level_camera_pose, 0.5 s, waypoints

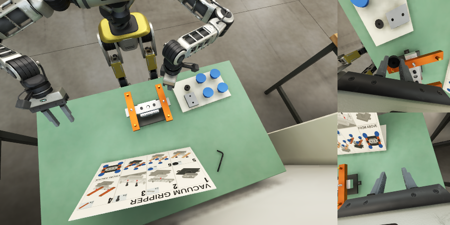R -378 575 160, 19 82 -54, -94 0 -34, 43. L 32 616 346, 0 100 0, -25 0 -97, 29. Base. Camera 762, 3 94 33, 100 -4 0
R406644290519582446406500466043 L508654337500600500475500403029 B500500500

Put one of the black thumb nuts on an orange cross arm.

L476652316500600500475500403000
